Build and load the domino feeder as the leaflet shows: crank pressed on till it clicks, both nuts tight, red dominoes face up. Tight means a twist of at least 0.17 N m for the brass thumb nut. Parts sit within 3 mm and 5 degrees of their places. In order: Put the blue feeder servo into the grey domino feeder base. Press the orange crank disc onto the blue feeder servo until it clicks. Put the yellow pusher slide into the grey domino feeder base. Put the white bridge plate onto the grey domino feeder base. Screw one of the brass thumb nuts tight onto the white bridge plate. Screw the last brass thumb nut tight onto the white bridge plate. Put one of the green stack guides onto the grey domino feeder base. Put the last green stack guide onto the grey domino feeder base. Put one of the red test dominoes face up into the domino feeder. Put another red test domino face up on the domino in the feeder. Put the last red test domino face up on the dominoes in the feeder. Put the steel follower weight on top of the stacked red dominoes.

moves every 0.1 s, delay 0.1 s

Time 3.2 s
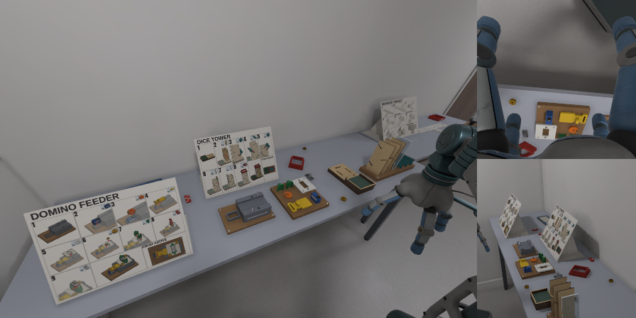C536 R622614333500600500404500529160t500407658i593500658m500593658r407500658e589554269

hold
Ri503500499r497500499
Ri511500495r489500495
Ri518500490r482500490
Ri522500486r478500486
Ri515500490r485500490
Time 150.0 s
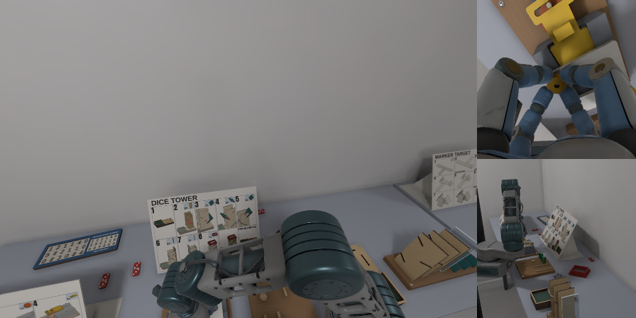C536 R470674288500600500593500537020t500481656i519500657m500520657r480500657e529567284

Ri488499494m501489495r512499494
Ri488499494m501489495r512499494
Ri488499494m501489495r512499494
Rt500505498i491499496m501491496r509499496
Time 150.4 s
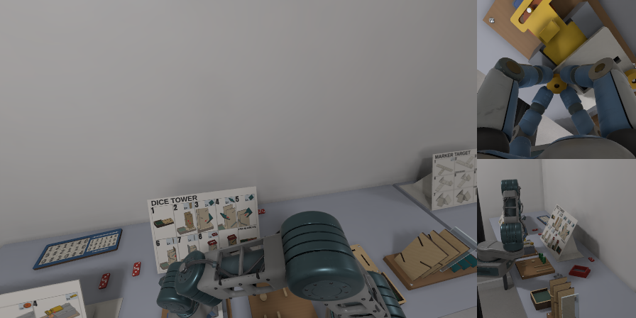C536 R470674288500600500598500521020t500481656i520500657m500520657r480500657e529568284

Rt500502500i497500499m500497499r503500499
Rt500499500i501500500m500501500r499500500
R500499500500499500500t500497500i503500500m500503500r497500500
R500499500500497500500t500495500i505500500m500505500r495500500
R500499500500491500500t500494500i506500500m500506500r494500500
R500499500500482500500
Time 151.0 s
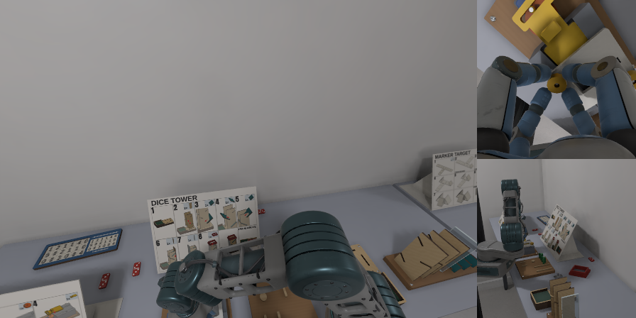C536 R470673288500600500597500525028t500477657i524500657m500524657r476500657e529567284

R500499500500470500500
R500500500500458500500m500501500
R501500500500449500500
R501500500500445500500e501499500
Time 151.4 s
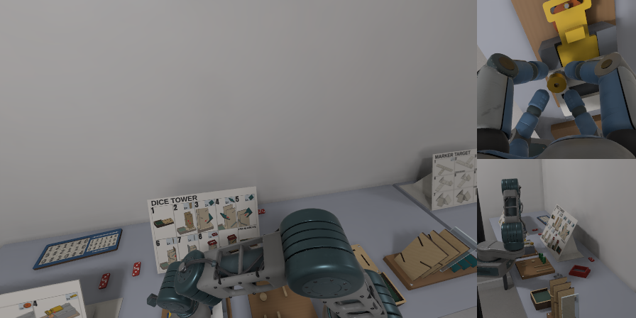C536 R470673288500600500573500569035t500473657i527500657m500528657r473500657e529567284

R500499500500443500500
R500500500500442500500t500499500
R499500500500442500500
R500500500500442500500
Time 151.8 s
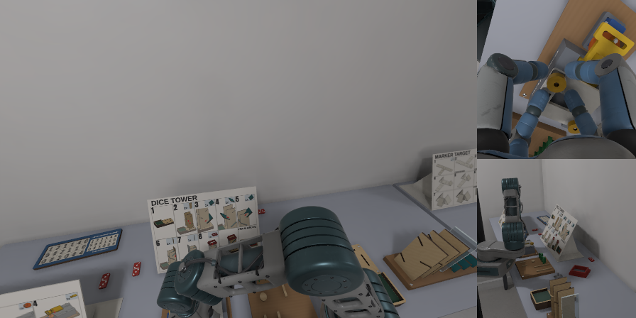C536 R470673288500600500496500600036t500473657i527500657m500528657r473500657e529566285

R500499500500442500500
R500500501500442500500
R500500500500442499500
R501500500500442499500
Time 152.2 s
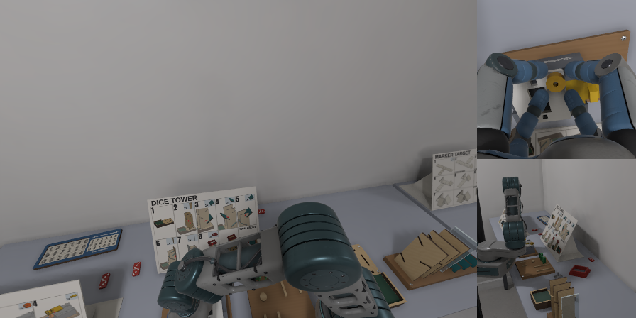C536 R470673288500600500421500562036t500472657i527500657m500528657r473500657e528564286

R500500500500442500500e500500500
R500500500500442500500
R500500499500442500500
R499500500500442500500
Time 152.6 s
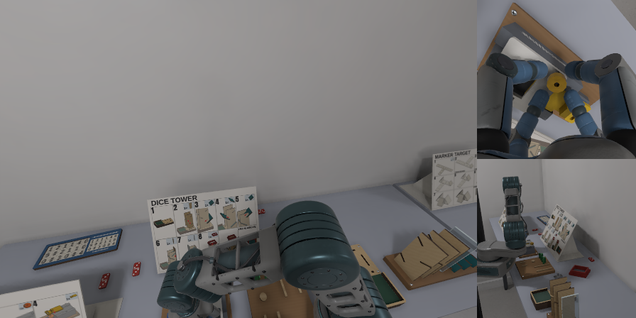C536 R470673288500600500402500480036t500472657i527500657m500528657r473500657e527564286

R500500500500442500500
R501499500501442500500
R501499500501442500500
R500500500500442500500
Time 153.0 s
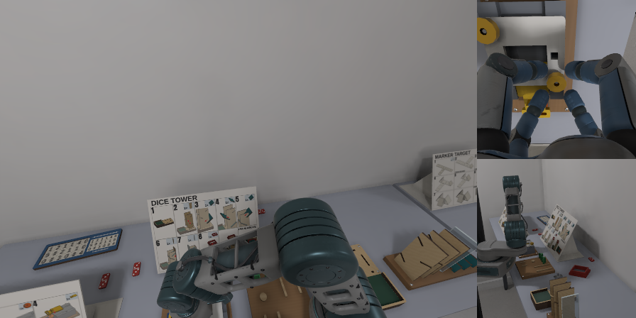C536 R470673288500600500452500412036t500472657i527500657m500528657r473500657e527563286

R500500500500442500500
R500500500500442500500e502502499
R500500500500442500500
R501500500500444500500
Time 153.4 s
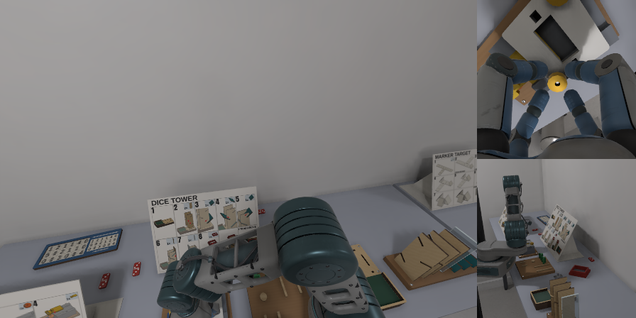C536 R470673288500600500536500407036t500472657i527500657m500528657r473500657e527563286

R499501500500453500500
R500501500500465500500
R501501500500480500500
hold
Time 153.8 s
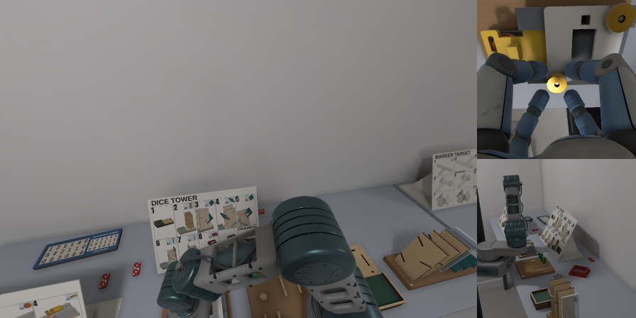C536 R470673288500600500584500446036t500472657i527500657m500528657r473500657e526562287

hold
hold
Rt500505500i495500500m500494500r505500500
Rt500511500i489500500m500489500r511500500
R500500500500502500500t500508500i492500500m500492500r508500500
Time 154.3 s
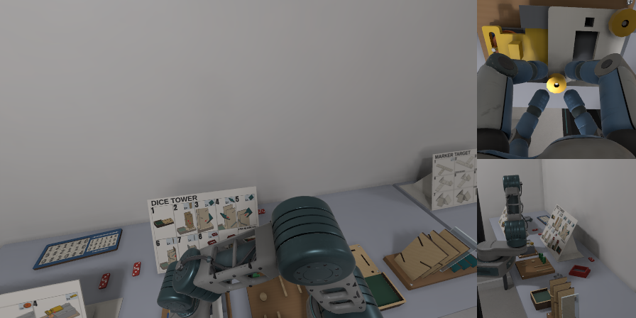C536 R470673288500600500585500448035t500473657i527500657m500527657r473500657e526562287

R500500500500504500500t500502499i495500498m500495498r505500498
R500500500500512500500t500504497i491500495m500491495r509500495
R500500500500524500500t500507496i487500493m500486493r513500493
R500499500501539500500i488500494m500488494
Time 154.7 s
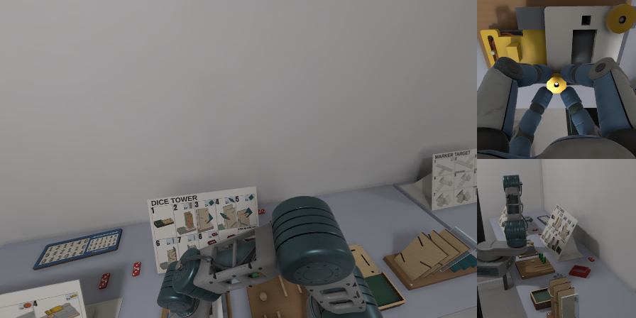C536 R470673288500600500580499440022t500479657i520500657m500521657r479500657e526562287

R500499500501550500500
R500499500500555501500
R500499500500556501500
R500499500500557500500
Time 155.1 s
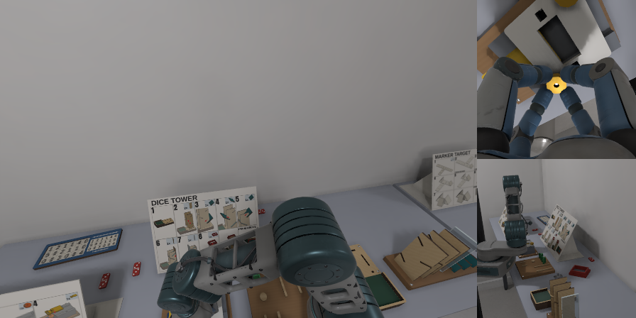C536 R470673288500600500525500403021t500480656i520500657m500520657r480500657e526563286

R499499500500557500500
R500499500500557500500
R500499500500556500500e504504498
R500499500499556500500
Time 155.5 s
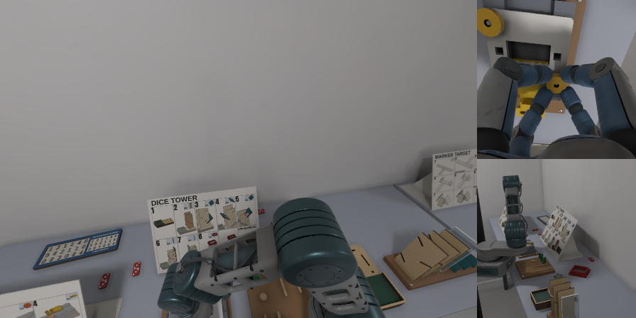C536 R470673288500600501444500417021t500480656i520500657m500520657r480500657e526563286

R500499500500557501500
R500499500500557500500
R500499500500556500500
R500499500500556500500
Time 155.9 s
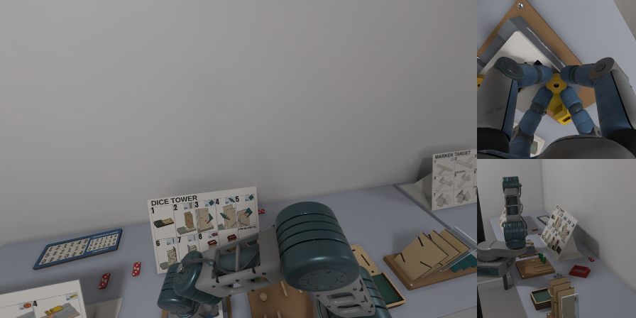C536 R470673288500600500401500487021t500480656i520500656m500520657r480500657e527564286

R500499500500557500500
R500499500500557501500
R500499500500556501500
R500499500500556501500
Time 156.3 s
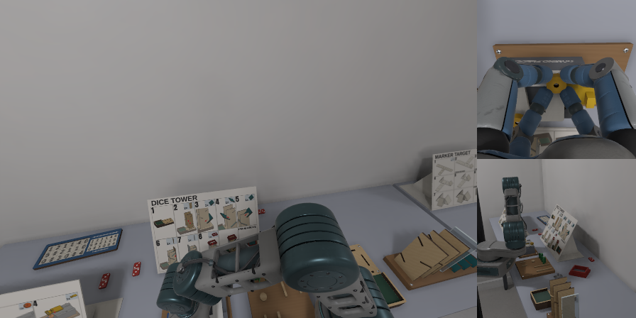C536 R470674288500600501424500565021t500480656i520500656m500520657r480500657e528565285

R500499500499557500500e503504499
R500499500499557500500
R500499500500556500500
R500500500500556500500
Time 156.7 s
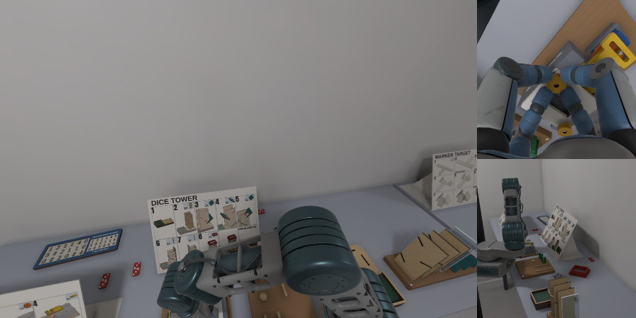C536 R470674288500600500499500600021t500480656i520500656m500520657r480500657e528566285

R500499500500557501500
R500499500500557501500
R500500500500554500500e503504497
R500499500500546500500
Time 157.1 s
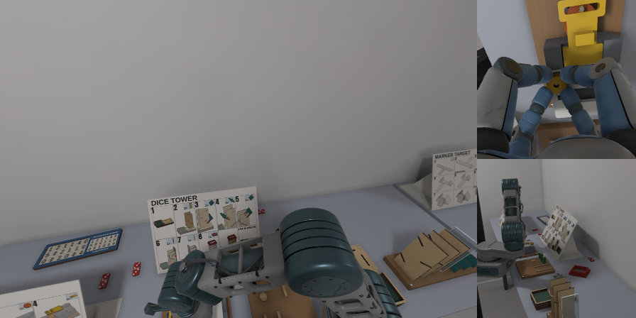C536 R470674288500600500574500568021t500480656i520500656m500520657r480500657e529567284

R500499500500535500500
R500500500500519500500
hold
R500499500
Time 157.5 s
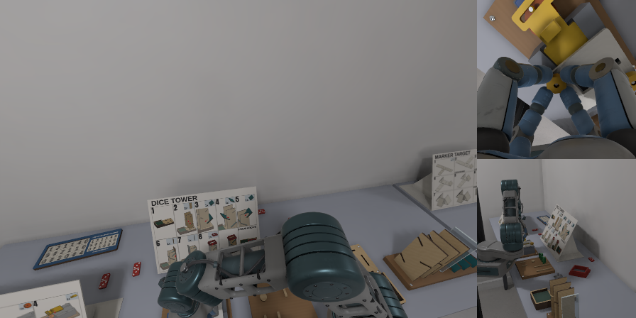C536 R470674288500600500598500522021t500480656i520500656m500520657r480500657e530568284

hold
Rt500504498i492499496m500491496r509499496
Rt500501500i497500499m500497499r503500499
Rt500499500i501500500m500501500r499500500
R500499500500499500500t500497500i503500500m500503500r497500500
R500499500500497500500t500496500i504500500m500504500r496500500
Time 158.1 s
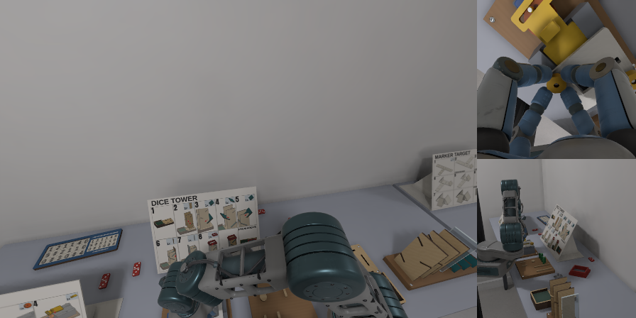C536 R470674288500600500598500522023t500479657i521500657m500521657r479500657e530568284

R500499500500491500500
R500499500500482500500i503500500m500503500r497500500
R500499500500470500500t500498500i503500500m500503500r497500500
R501499500500459500500
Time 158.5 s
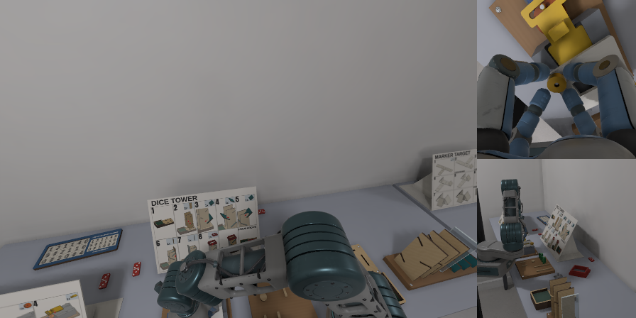C536 R470673288500600500591500541031t500475657i525500657m500525657r475500657e530568284

R500500500500450500500t500498500
R500500500500444500500t500498501i501500501
R500500500500442500500i501500501
R500500500501442500500m500501500r499500500
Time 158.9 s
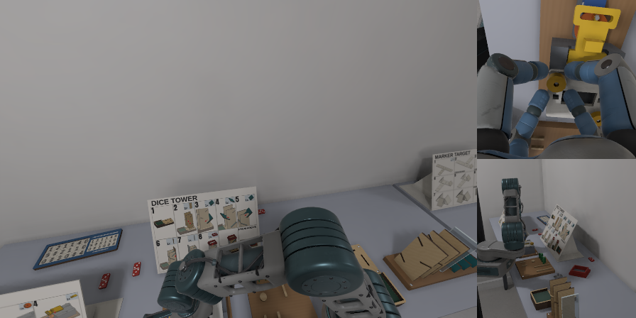C536 R470673288500600500538500593035t500473657i527500657m500527657r473500657e529566285

R500500500501442500500e498500500
R500500500500442500500
R501499500500442499500
R500499500500442499500
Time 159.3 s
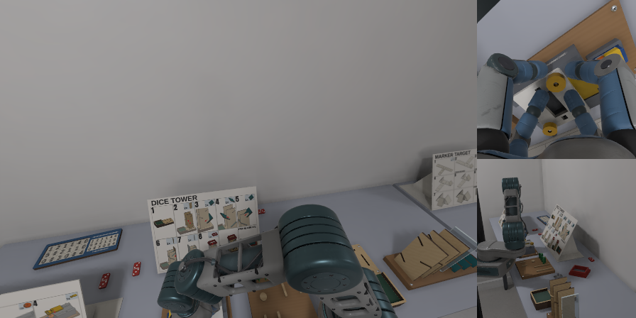C536 R470673288500600500454500589036t500472657i527500658m500528657r472500657e528565285

R499500500500442500500
R500500500500443500500
R501500500500443500500
R500500500500442500500
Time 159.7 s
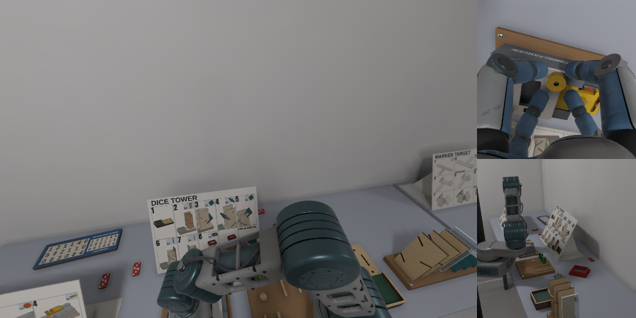C536 R470673288500600500403500523036t500472657i527500658m500528657r472500657e528564286

R500500500500442500500e500500500
R500500500501442500500
R501500499501442500500
R500500500500442500500
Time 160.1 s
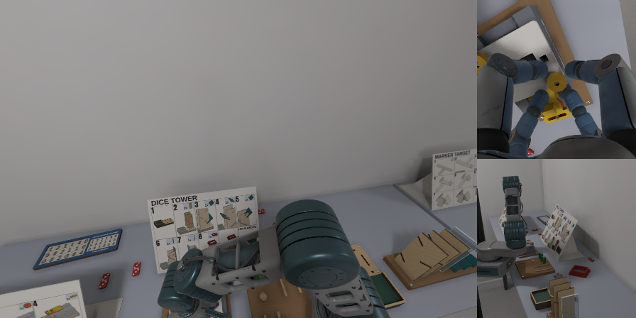C536 R470673288500600500420500440036t500472657i527500658m500528657r472500657e527564286

R500499500500442500500
R500499500500442500500
R500500500501443500500
R500500500501443500500
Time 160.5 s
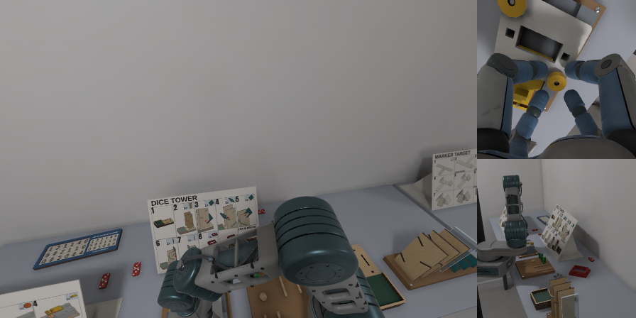C536 R470673288500600500493500400036t500472657i527500658m500528657r472500657e527562287

R500500500500442500500
R500500500500444500500e500501500
R500501500500453500500
R500501500500465500500
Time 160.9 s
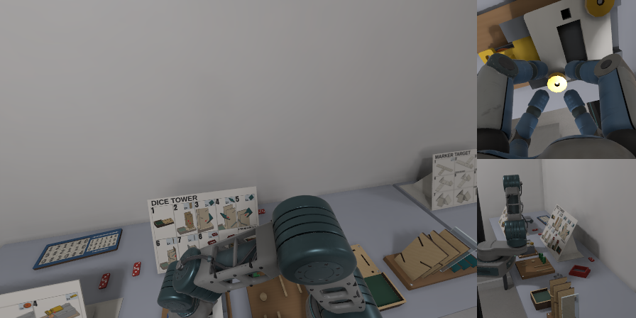C536 R470673288500600500569500428036t500472657i527500658m500528657r472500657e526562287

R500501500500480500500
hold
hold
hold
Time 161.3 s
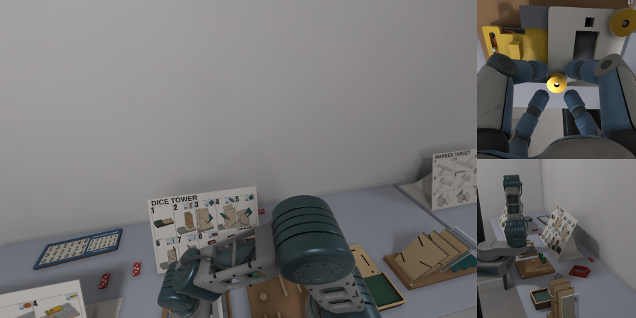C536 R470673288500600500585500447036t500472657i527500658m500528657r472500657e526562287

Rt500506500i493500500m500495500r505500500
Rt500511500i489500500m500489500r511500500
R500500500500502500500t500502500i497500499m500498500r502500500
R500500500500504500500t500505498i492500497m500492498r507500498
R500500500500513500500t500507496i488500494m500489495r510500495
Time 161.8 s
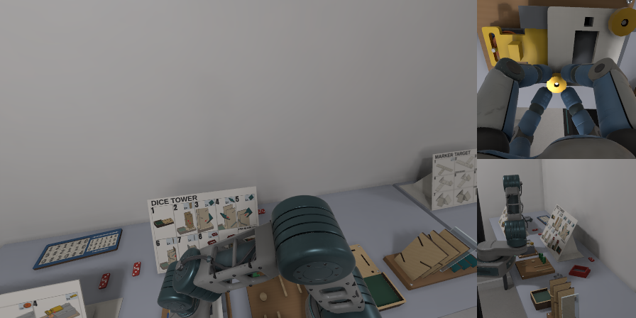C536 R470673288500600500584500446023t500479658i521500658m500522658r478500657e526562287

R500500500500524500500i487500494m500488494r512500494
R500499500500538500500i490500496m500491496r510500496
R500499500501550500500i488500494m500490495r510500495
R500499500501555500500t500507497i487500494m500488495r511500495
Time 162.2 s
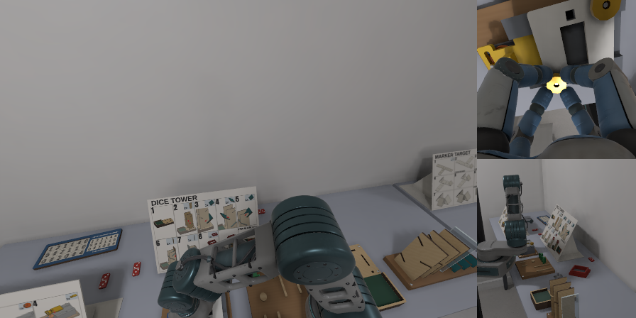C536 R470673288500600500561500421021t500480656i520500657m500520657r480500656e526562287

R500499500500556500500
R500499500500557500500e502503499
R499499500500557500500
R499499500500557501500
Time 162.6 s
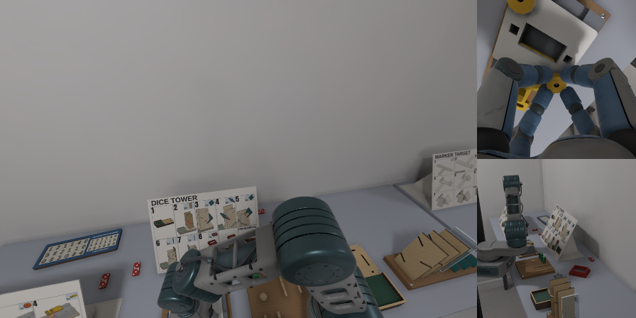C536 R470673288500600500482500402021t500481656i519500657m500520657r480500656e526563286

R499500500500556501500
R500499500500556500500
R499499500500557500500
R499500500500557500500e503504498
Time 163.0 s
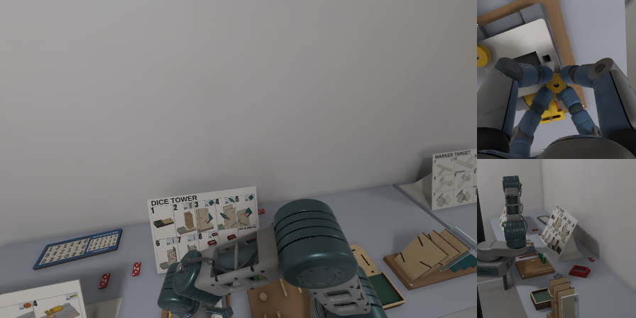C536 R470673288500600500415500448020t500480656i519500657m500520657r480500656e527563286

R500499500500556501500
R500499500500556501500
R499500501499557500500
R500500501499557500500
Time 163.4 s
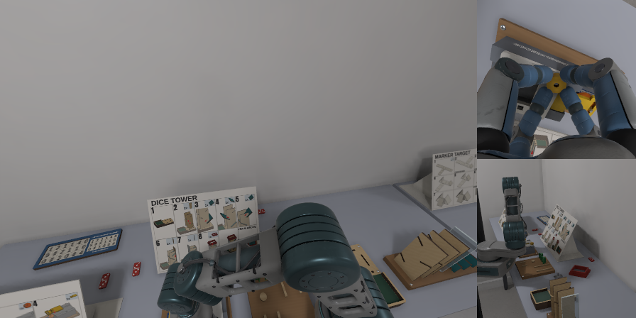C536 R470674288500600501404500529020t500480657i519500657m500520657r480500656e528565285

R500499501500556500500
R500499500500556500500
R500500500500557500500
R500500500500557500500
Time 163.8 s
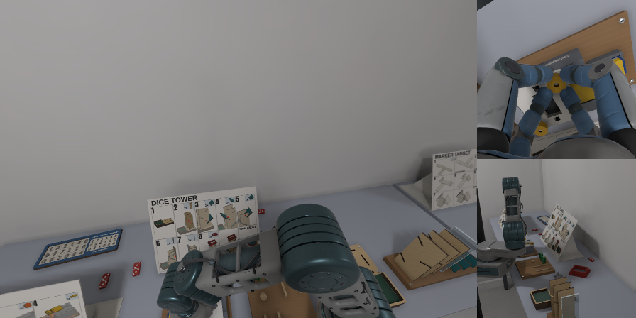C536 R470674288500600500458500591020t500480657i519500657m500520657r480500656e528565285

R500500500500556500500e504505497
R500500500500556500500
R500499500501557501500
R500500500500557500500
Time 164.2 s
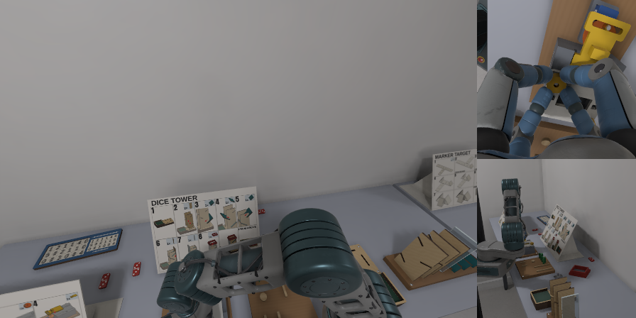C536 R470674288500600500540500592020t500480657i519500657m500520657r480500656e528567285

R500500500500555500500
R500500500500546500500
R500499500500534500500
R500499500500519500500
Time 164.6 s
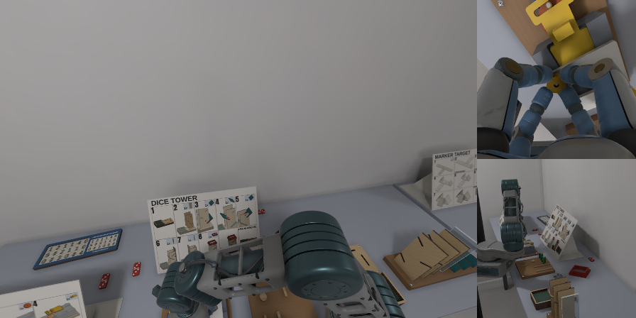C536 R470674288500600500593500537020t500480656i519500657m500520657r480500656e529568284

hold
hold
hold
Rt500503499i493500497m500494497r506500498
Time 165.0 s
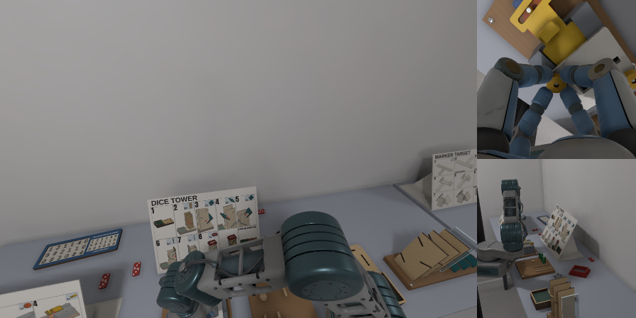C536 R470674288500600500598500521020t500480657i519500657m500520657r480500656e529568284

Rt500499500i501500500m500501500r501500500
R500499500500499501500t500498500i502500500m500502500r498500500
R500499500500497500500t500496500i504500500m500504500r496500500
R500499500500491500500t500494500i506500500m500505500r494500500
R500499500500482500500m500505500
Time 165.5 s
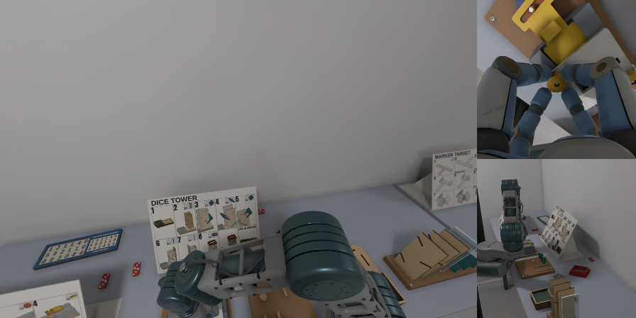C536 R470673288500600500597500525027t500477657i522500657m500523657r477500657e529568284

R501499500500469500500i504500500
R501500500500458500500
R500500500500450500500
R500500500500445500500
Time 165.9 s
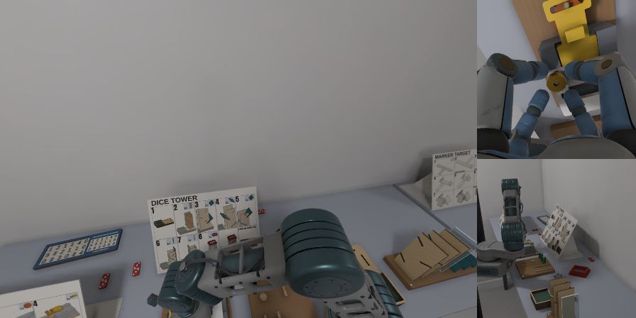C536 R470673288500600500573500569035t500473657i527500657m500527657r473500657e529567284

R500500500500442500500
R500500500500442500500e500500500
R500499500500442500500
R501499500500442500500
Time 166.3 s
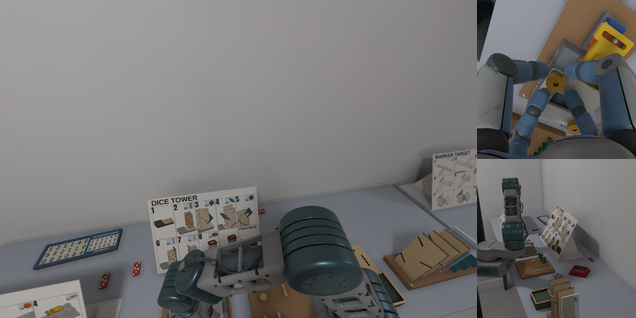C536 R470673288500600500496500600035t500473657i527500657m500527657r473500657e529566285

R500500500500442500500
R499500500500442500500
R500500500501442500500
R500500500501442500500
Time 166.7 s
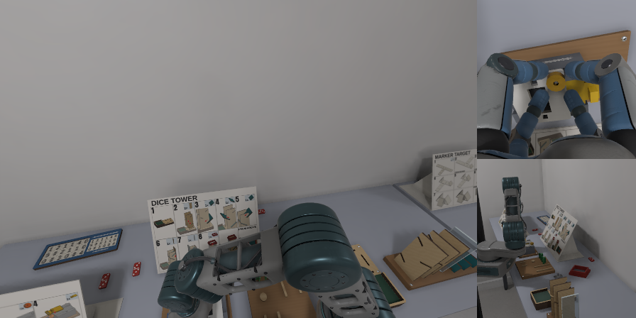C536 R470673288500600500421500561035t500473657i527500657m500527657r473500657e528565285

R500500500500442499500
R500500500500442499500
R500500500500442500500
R500500500500442500500e502502499
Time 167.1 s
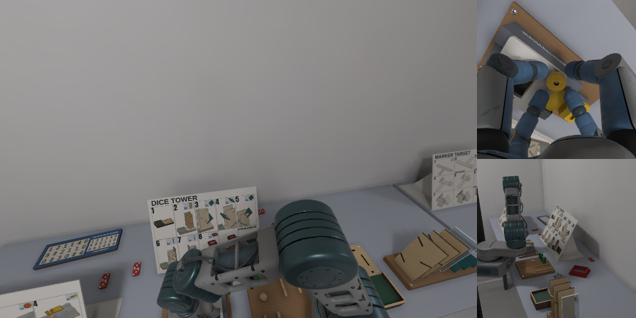C536 R470673288500600500402500479035t500473657i527500657m500527657r473500657e527564286

R501500500500442500500
R501499500500442500500
R499499499500442500500
R499500500501442500500
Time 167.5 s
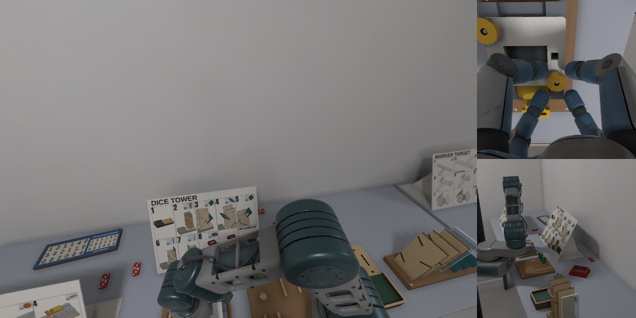C536 R470673288500600500453500412035t500473657i527500657m500527657r473500657e527563286

R500500500501442500500
R501500500500443500500
R500500500500442500500
R500500500500444500500
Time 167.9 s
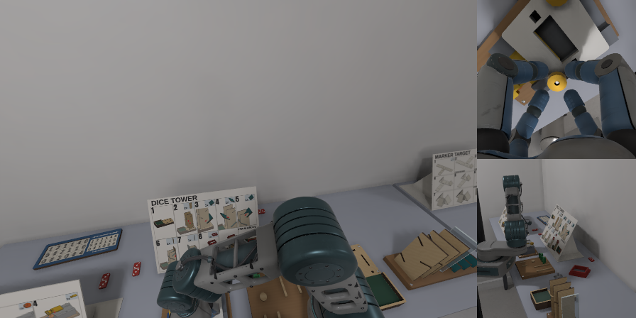C536 R470673288500600500536500407035t500473657i527500657m500527657r473500657e526562286

R500501500500453500500
R500501500500465500500
R500501500500480500500
hold
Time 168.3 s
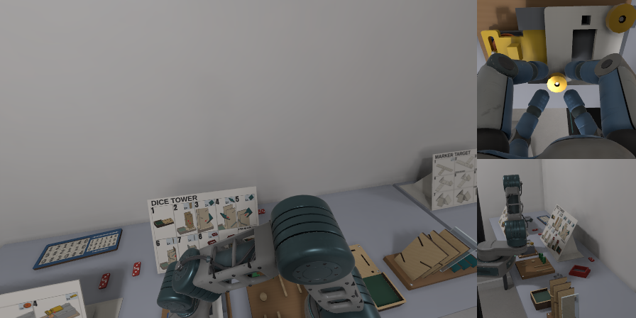C536 R470673288500600500584500446035t500473657i527500657m500527657r473500657e526562287

R501500500
hold
hold
hold
Rt500510500i489500500m500489500r511500500
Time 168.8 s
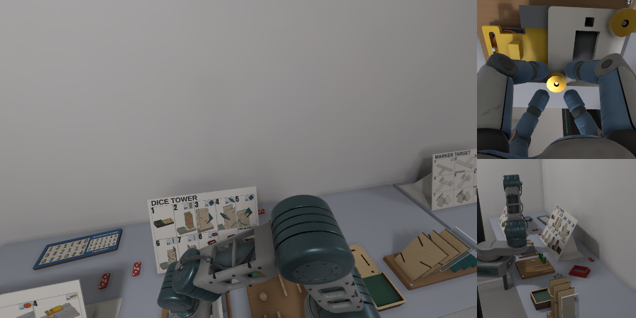C536 R470673288500600500585500448035t500473657i527500657m500527657r473500657e526562287

Rt500501500i496500499m500496499r503500499
R500500500500501500500t500506498i489500496m500489496r511500496
R500500500500504500500t500504500i495500500m500495500r504500500
R500500500500511500500t500503501i502500501m500502501r498500501
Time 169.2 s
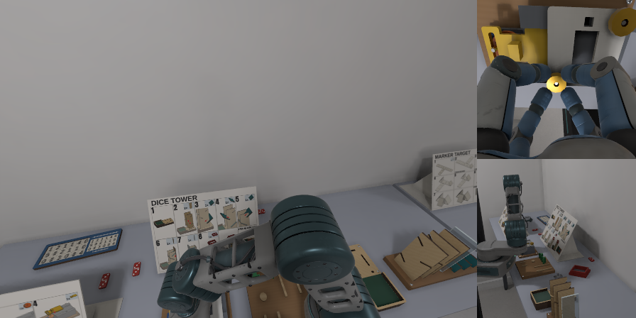C536 R470673288500600500584500446023t500478656i521500656m500521656r479500656e525562287

R500499500500520500500t500499500i498500499m500498499r501500499
R500500500500536500500t500504497i489500494m500488494r511500494
R500500500500550500500t500510494i481500490m500480489r519500490
R500500500500556500500t500511494i481500490m500480489r519500490e504505498
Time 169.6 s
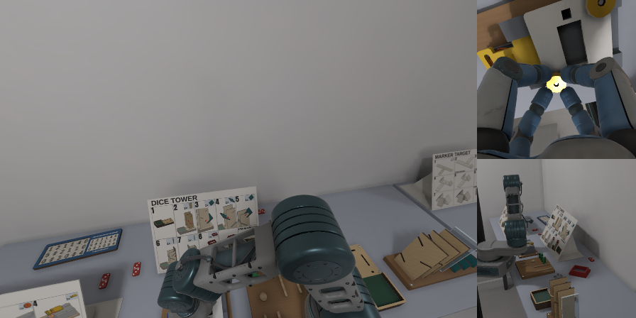C536 R470673288500600500556500417021t500480656i519500656m500520656r480500656e526562287

R499500500500557500500
R500500500501558500500
R499500500500558500500
R500499500500558500500m500481489
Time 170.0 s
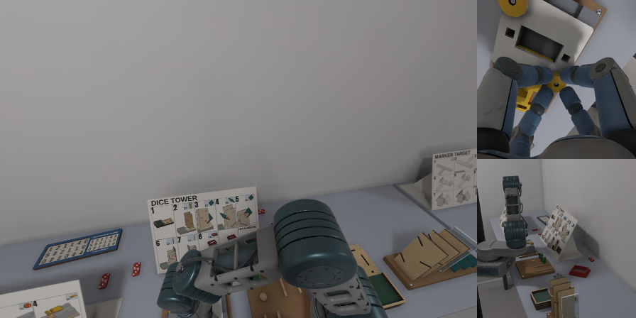C536 R470673288500600500474500403019t500481655i519500656m500519656r481500656e527563286

R500499500500557500500r517500491
R500500500500557500500
R500500500500558500500
R500499500500558500500
